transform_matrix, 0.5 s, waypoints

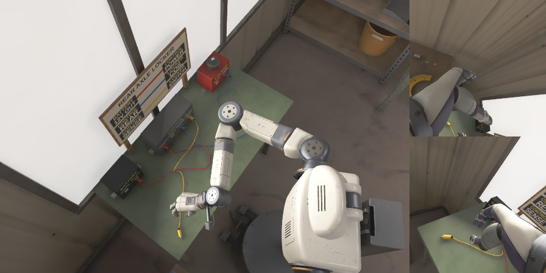R 517 -2 907, 20 16 -97, 98 3 21, 26, tips 15 26 124, 23 68 126, 6 68 125, -10 41 66, -21 39 60. L 471 279 1370, 79 -54 -29, -42 -82 39, 96, tips 15 12 123, 21 -106 124, 4 -106 125, -13 -107 122, -28 -104 102. Base. Camera 338 229 2265, 10 -39 -92, -99 -16 -4
right matrix: -0.061 0.977 0.203 0.517 0.986 0.028 0.164 -0.002 0.154 0.210 -0.965 0.907; gripper: 0.026; thumb: 0.015 0.026 0.124; index: 0.023 0.068 0.126; middle: 0.006 0.068 0.125; ring: -0.010 0.041 0.066; little: -0.021 0.039 0.060
left matrix: 0.443 -0.422 0.791 0.471 0.184 -0.820 -0.541 0.279 0.878 0.385 -0.286 1.370; gripper: 0.096; thumb: 0.015 0.012 0.123; index: 0.021 -0.106 0.124; middle: 0.004 -0.106 0.125; ring: -0.013 -0.107 0.122; little: -0.028 -0.104 0.102
base: 0.000 0.000 0.000

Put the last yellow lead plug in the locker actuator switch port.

right matrix: -0.354 0.935 0.017 0.521 0.930 0.350 0.112 0.046 0.099 0.055 -0.994 0.891; thumb: 0.014 0.026 0.124; ring: -0.010 0.040 0.065; little: -0.021 0.039 0.059
left matrix: 0.443 -0.423 0.791 0.472 0.184 -0.820 -0.542 0.280 0.878 0.385 -0.285 1.370
